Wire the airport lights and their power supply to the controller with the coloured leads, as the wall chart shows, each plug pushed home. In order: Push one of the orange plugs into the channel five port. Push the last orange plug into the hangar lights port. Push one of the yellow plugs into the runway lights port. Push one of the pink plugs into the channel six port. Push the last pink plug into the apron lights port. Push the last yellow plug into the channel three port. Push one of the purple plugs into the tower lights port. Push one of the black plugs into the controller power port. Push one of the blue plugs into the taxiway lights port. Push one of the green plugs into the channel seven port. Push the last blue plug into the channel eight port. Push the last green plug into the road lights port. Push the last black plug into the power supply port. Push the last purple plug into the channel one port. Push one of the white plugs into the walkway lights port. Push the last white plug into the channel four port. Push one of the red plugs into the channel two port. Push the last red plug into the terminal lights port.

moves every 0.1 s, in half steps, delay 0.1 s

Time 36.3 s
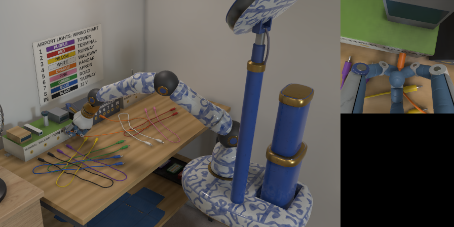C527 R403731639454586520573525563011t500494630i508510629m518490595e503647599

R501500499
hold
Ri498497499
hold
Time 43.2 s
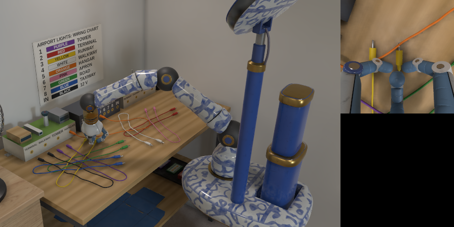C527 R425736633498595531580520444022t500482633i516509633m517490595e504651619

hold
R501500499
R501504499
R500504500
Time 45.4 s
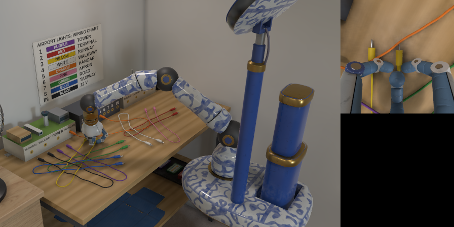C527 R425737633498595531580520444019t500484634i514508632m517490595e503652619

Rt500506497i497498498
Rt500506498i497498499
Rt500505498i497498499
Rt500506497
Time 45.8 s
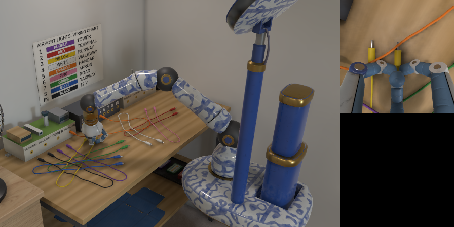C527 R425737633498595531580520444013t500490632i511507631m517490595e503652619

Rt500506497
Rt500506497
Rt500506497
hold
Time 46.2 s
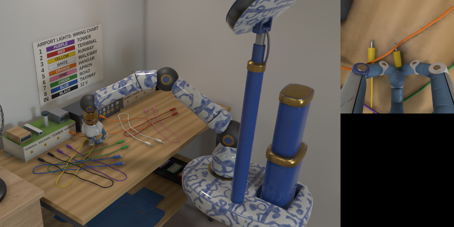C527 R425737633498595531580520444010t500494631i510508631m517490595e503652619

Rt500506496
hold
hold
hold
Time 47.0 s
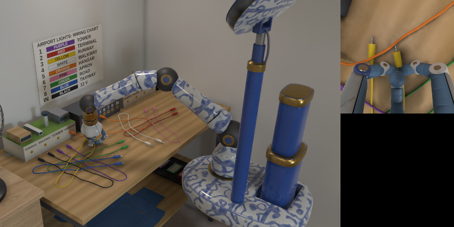C527 R425737630498595531580520443010t500495631i510509631m517490595e503651618

R502450455499530499500
R522454480499554496500
R543468505498576493500
R553482518498586493500
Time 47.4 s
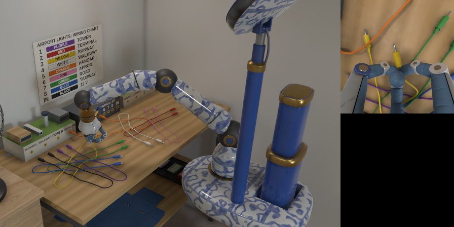C527 R428728623508595530561519423010t500496631i510509631m517490595e502651612

R554492519496586493500
R548496516497586494500
R543498511497588494500
R534500508499588496500
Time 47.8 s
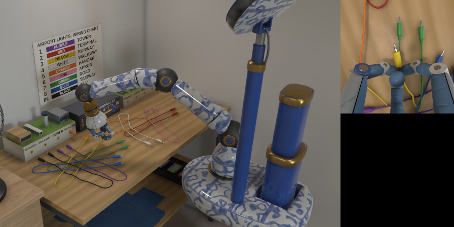C527 R439726626525595517505516401010t500496631i510509631m517490595e503651614

R528500508499588496500
R520500505500588497500
R513500504500586497500
R506500503497586497500
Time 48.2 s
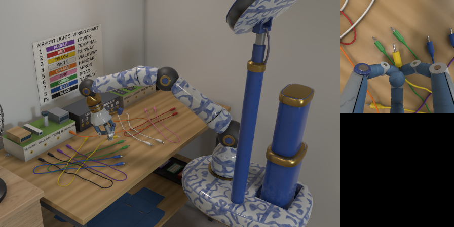C527 R444727626531595498446516417010t500496631i511509631m517490595e504651618

R497498503497586497500
R490500502499586499500
R489500497499586499500
R491500494497586497500
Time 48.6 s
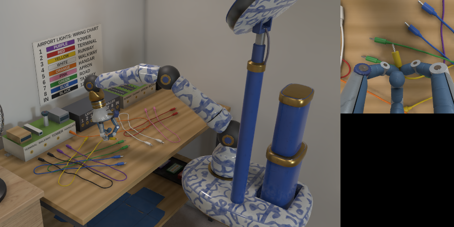C527 R443727626525594479408516464010t500496631i511509631m517490595e505651622

R491498494497586497500
R493498490499586499500
R493498487497588500500
R494498486497588500500
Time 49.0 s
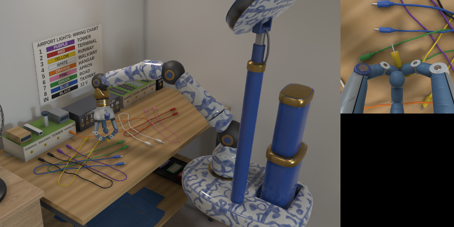C527 R441727623509594467405518524010t500496631i511509631m517490595e509646623

R496498485497586500500
R494498483497586500500
R493498482499586501500
R491500480499586501500
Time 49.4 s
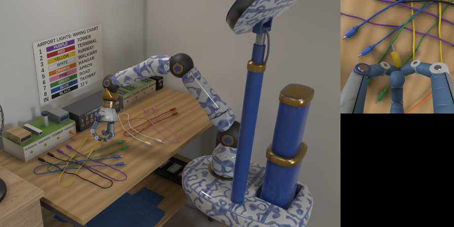C527 R439727620487593466437519576010t500496631i511509631m517490595e517637619

R494500480499586501500
R491500483497586503500
R487498485497586503500
R484498488500586503500
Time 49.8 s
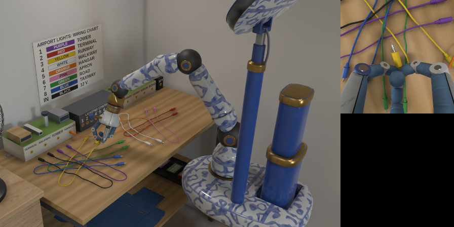C527 R436727617467592479493520598010t500496631i511509631m517490595e524630610

R483500492500586503500
R492500509501586504500
R500500534501582504500
R522500569503562506500
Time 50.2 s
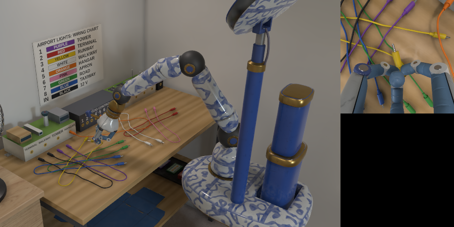C527 R434727618459591501550522584010t500496631i511509631m517490595e526627599

R541500601503540506500
R553500618503522506500
R556500621503514506500
R556500618504510504500
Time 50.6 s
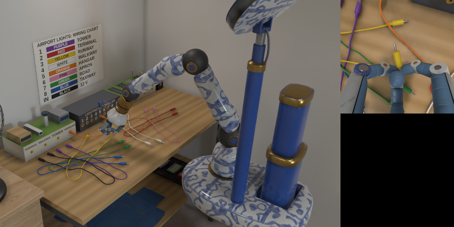C527 R442727639457589513570524568010t500496631i511509632m517490595e529625599

R558500618504510504500
R555500618504512504500
R555500618503512506500
R555500618503510506500
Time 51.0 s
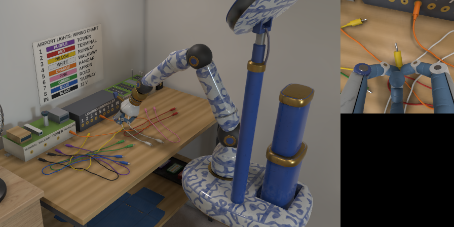C527 R454727663455587519574525562010t500496631i511509632m517490595e533624609

R557500619503510506500
R555500618504512504500
R554500617504512504500
R551502617501512504500
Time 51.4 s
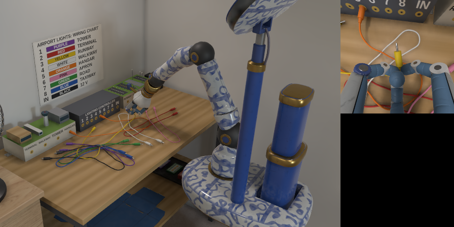C527 R465727688454585524578526557010t500496631i511509632m517490595e537625621

R546504617501512504500
R524512604500512497500
R498520588497512492500
R475524563494510489500
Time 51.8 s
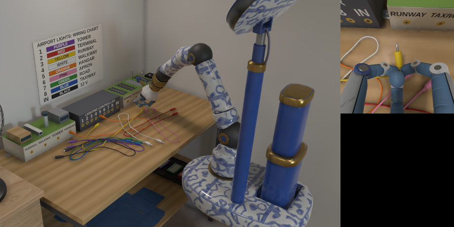C527 R473728711456585528582526550010t500496630i511509632m517490595e536631633

R468522539494508489500
R478512517
R490504504500502497500
hold
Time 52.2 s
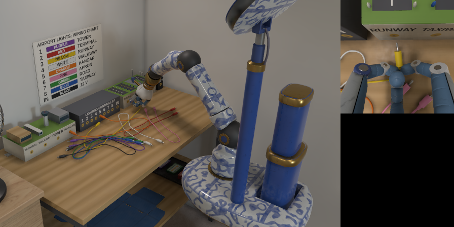C527 R468733718463589526586523545010t500496630i511509632m517490595e526640638

hold
hold
hold
hold
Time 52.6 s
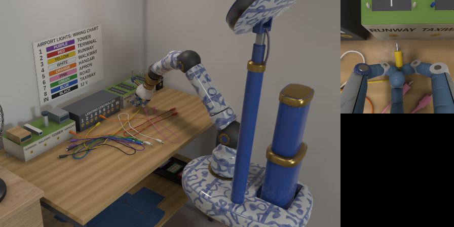C527 R468732718463589526586522545010t500496630i511509632m517490595e526640638

R493500502496500496500
R489500503491498492500
R486502503491498489500
R489502503493500490500
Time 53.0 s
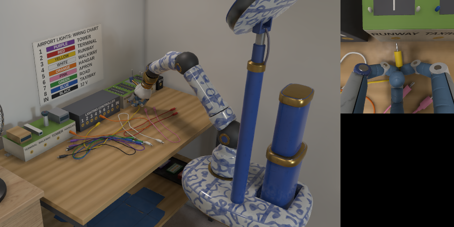C527 R466733718466591523587521545010t500496630i511509632m517490595e524642638

R489502503496500493500
R492500506500500497500
R493496502504498507500
R493492499510494515500
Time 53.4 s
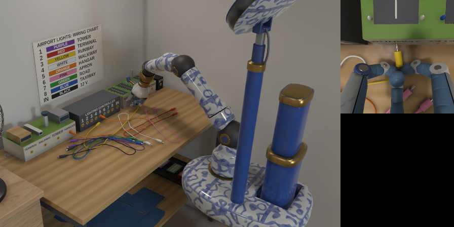C527 R464733719470593521588518545010t500496630i511509632m517490595e520646640

R493492499513492518500
R493494499512492517500
hold
Ri498496499
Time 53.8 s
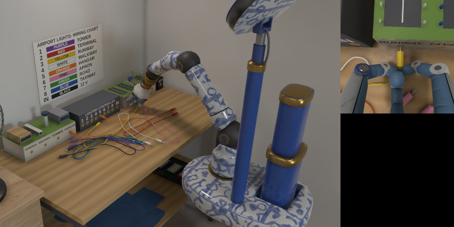C527 R463731719458587526583525550009t500497630i510510631m517490595e525641639

R497500500501500501500
Rt500502498
hold
hold
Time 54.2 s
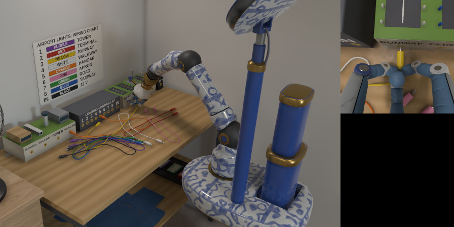C527 R463731719458586527583525551010t500497630i510510631m517490595e526641639

hold
hold
R496500501
R492500503500492500500
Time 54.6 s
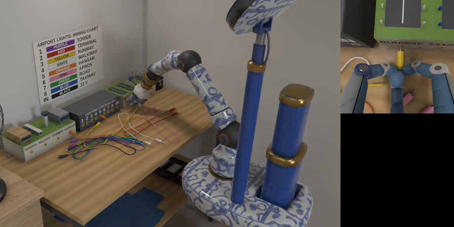C527 R463731719457586527583525551010t500496630i510510631m517490595e526641639

R489500506500484500500
R487502507497480500500
R487502507497480500500
R487500507500482500500
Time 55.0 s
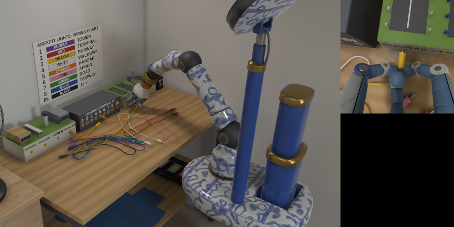C527 R462732719455587521577525559010t500496630i508511630m517490595e527642642

R487500507
R485502507
R483502509500498500500
R483502509
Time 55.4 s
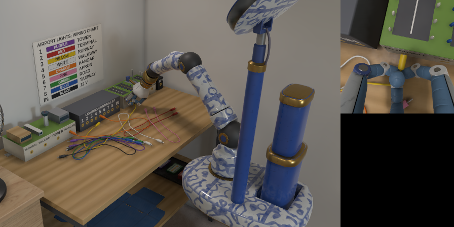C527 R460732720454587519573525563010t500496630i506512629m517490595e527644644

R485502507
R482502510t500502499i502496501
hold
hold
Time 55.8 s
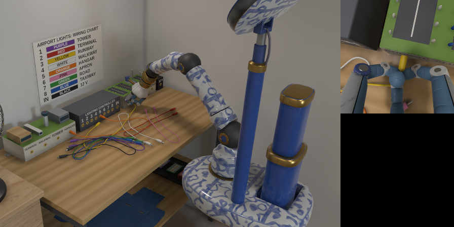C527 R460732720454587518573525563010t500497629i505514628m517490595e526645645

R489500509
R493500507
R497500503
R500500500500500500500
R504500499
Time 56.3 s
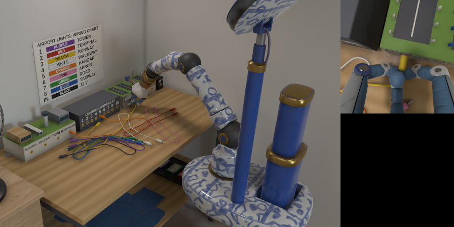C527 R460732720454587519573525563010t500497629i505514628m517490595e527645645

R506500497
hold
Ri500496499
R500500500500502500500
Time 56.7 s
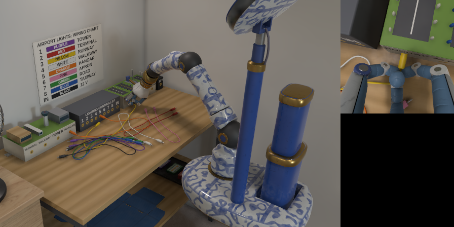C527 R460732720454587519573525563010t500496630i507512630m517490595e527644644

hold
R500500500500500500500
hold
Rt500489503i503495503m480512532
Rt500483503i508497503m470518536
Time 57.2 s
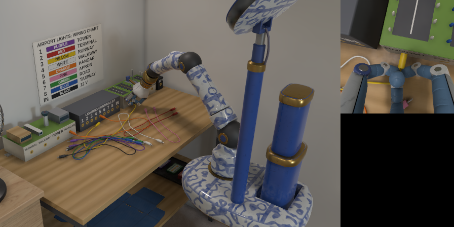C527 R460732720454587519573525563010t500496630i508512630m517490595e527644644

R506492494500502500500t500482503i509497503
R517476486500508500500t500493501i510498503m476514516
R534464474497520494500t500501500i508497502m482510509
R550458462493540487500t500504499i503498500
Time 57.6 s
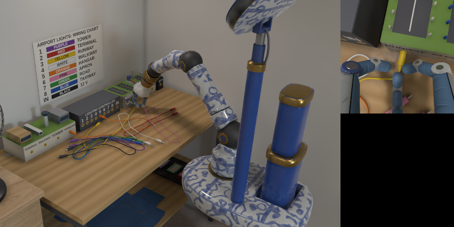C527 R462730719454587520575525561018t500479633i515510633m491506629e529641642

R559468457487556485500i499500499m498501501
R560482455481566485500i497501499m503498499
R555496461480568486500
R543506470481564490500
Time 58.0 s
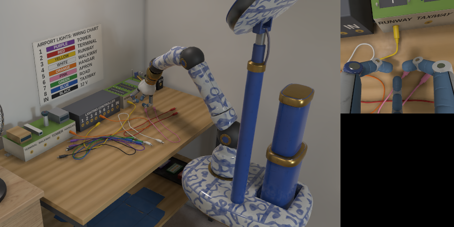C527 R474723711470592526593522529023t500482632i517509633m482510634e528633628

R531518477487556496500
R518530487493544499500
R508532494496530499500
R503518500499514499500
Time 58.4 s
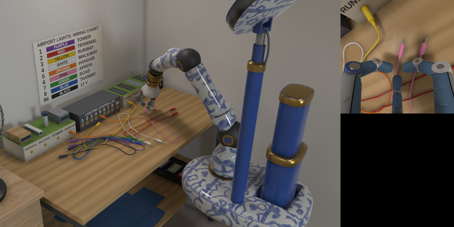C527 R481727706483595527597521488020t500482632i516509633m484509633e523633622

hold
hold
hold
Rm508496502
R500500500m512493493
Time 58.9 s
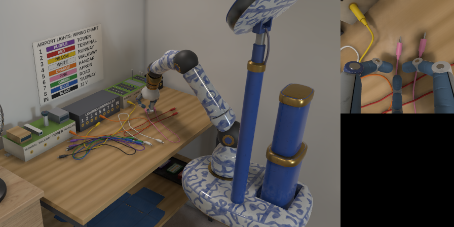C527 R481729706485595527596520482020t500482632i516509633m484509633e522634622

Rm513493490
Rm513493489
Rm511493488
Rm510494487
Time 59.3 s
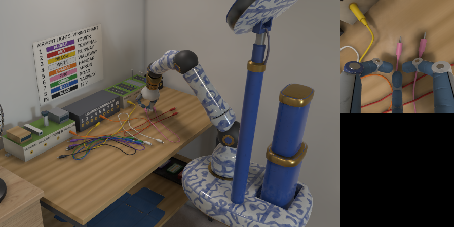C527 R481729706485595527596520482010t500483632i516509633m497502625e522634622

Rm509494487
Rm508495486
Rm507496487
Rm507496488
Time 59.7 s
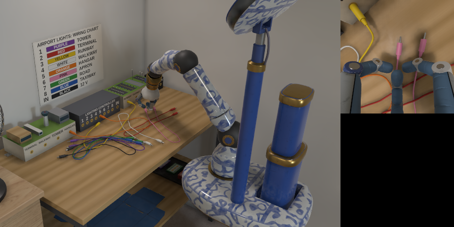C527 R481729706485595527596520482015t500483632i516509633m509495611e522634622

Rm506497490
Rm505497492
R500502500500502500500m502499497
R496510504500508500500m502499498
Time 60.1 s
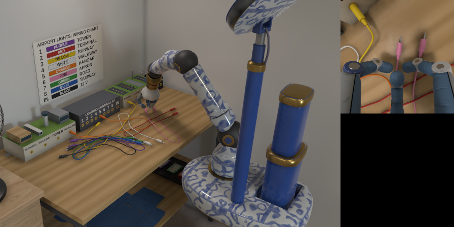C527 R481729706485595527596520482020t500483632i516509633m516491598e522634622

R492518511500514500500m501500499
R490524516500516500500
R493528513500514500500
R496524507
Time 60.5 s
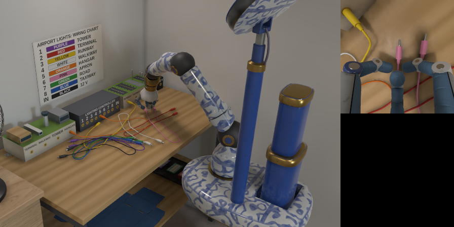C527 R480732708487595528595520474021t500483632i516509633m518490596e518638623

R499520501
R500512500
R500504500500502500500
R500500500
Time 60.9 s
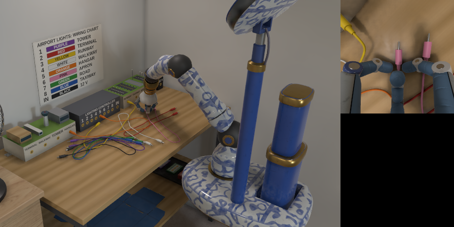C527 R480737709488595528594520472021t500483632i516509633m518490596e516640624

R500500500500500500500
hold
R500502500
R500504500
R500504500
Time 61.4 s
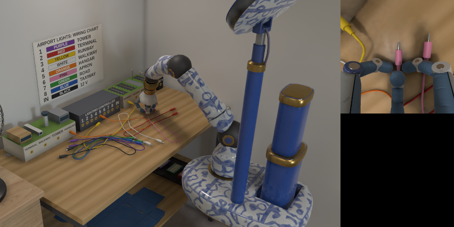C527 R480737709488595528594520471021t500483632i516509633m518490596e516640624

R500502500
R500502500
R500504500
R500500500
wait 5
R499498499
hold
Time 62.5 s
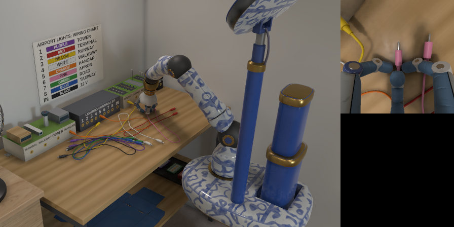C527 R480738709488595528594520471021t500483632i516509632m518490596e516641624

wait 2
Rt500502502i498499500
Ri496498498
Rt500505499
Rt500506497i496498497
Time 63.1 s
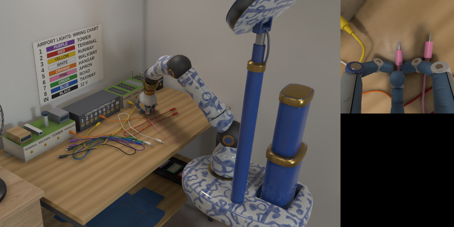C527 R479737709488595528594520471019t500484634i513508632m518490596e516640624

Rt500506497i497498498
Rt500505498i497498499
Rt500505498
Rt500506497i498498499
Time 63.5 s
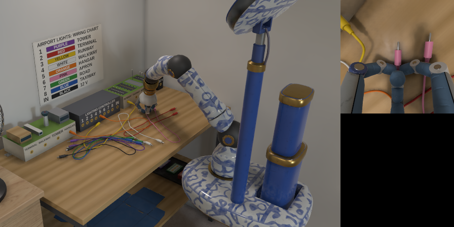C527 R479737709488595528594520471013t500490632i511507631m518490596e516640624

hold
Rt500503498
Rt500502499
Ri498497498
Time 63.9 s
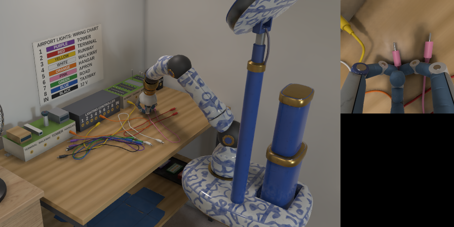C527 R479737709488595528594520471011t500493630i510507631m518490596e516640624

R501496499t500501499
R500478497500492500500
R493458490501484499500
R473452465504474499500
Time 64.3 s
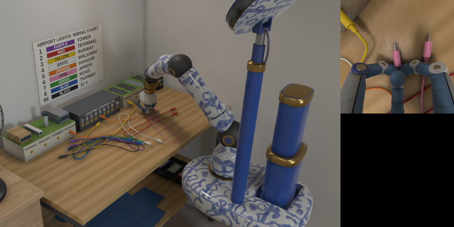C527 R479735708487595528595520474011t500493631i510507631m518490596e516640624

R450460437507464496500
R431472413511456497500
R422486405516454501500
R419494402521454510500
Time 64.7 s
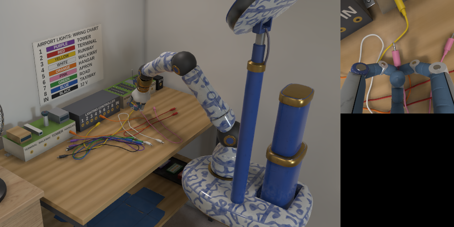C527 R468727694481593530598519502011t500492631i510507631m518490596e520634616

R419502408524454515500
R420512436517456514500
R420520467506462506500
R434526500496470499500
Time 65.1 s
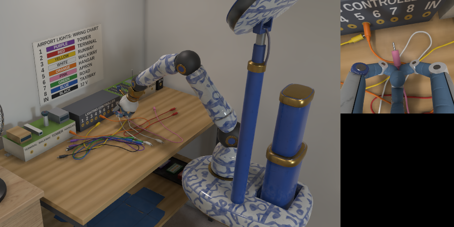C527 R450728678464587534590524535011t500492631i510507631m518490596e523630608

R452522515491480494500
R476514519493490496500
hold
R500500503
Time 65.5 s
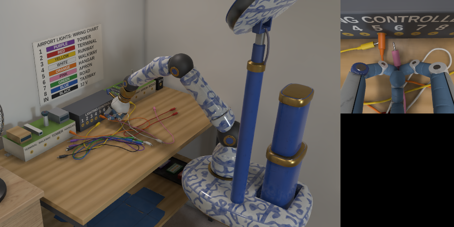C527 R442732680463589526586522545011t500492631i510507631m518490596e517636615

hold
R499500501500500500500
R496498507496502493500
R493496513491504486500
R492496514490506485500
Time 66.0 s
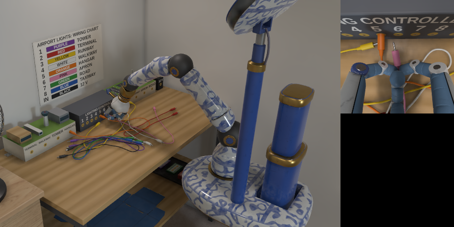C527 R441732681464590525587522545011t500492631i510507631m518490596e516637616

R493496513490506487500
R493498510494504492500
R493500507499500499500
R493498502506494508500
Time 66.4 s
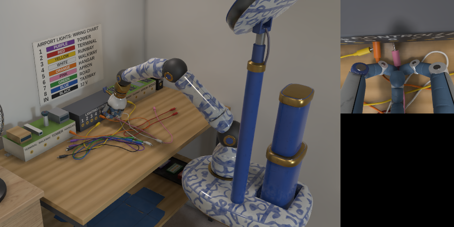C527 R440732683474594520590516540011t500492631i510507631m518490596e511642618

R493498499512490517500
R491498497514488522500
R491500497513488521500
R494498500510492513500
